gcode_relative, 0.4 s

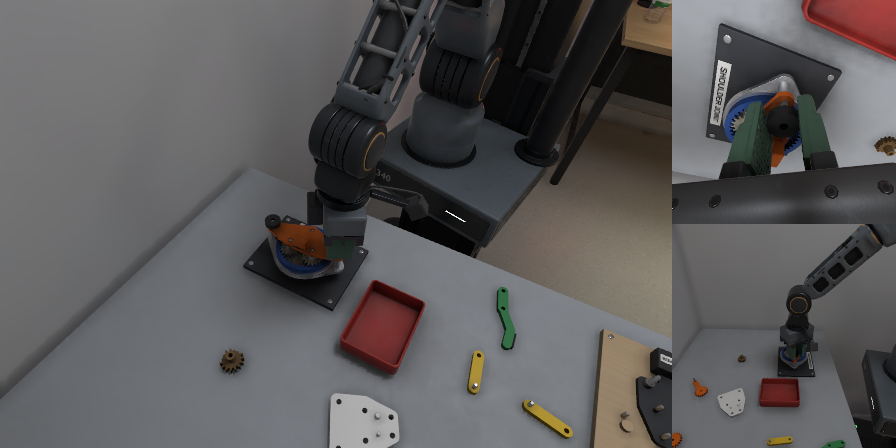R 438 42 91, 0 -1 -100, 71 70 -1, 25. Base. Camera 758 279 566, -54 -41 -74, -65 76 5

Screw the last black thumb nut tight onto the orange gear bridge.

G91 G1 X-0.4 Y-0.2 Z-7.9 A0.0 B0.0 C0.0 S14.9
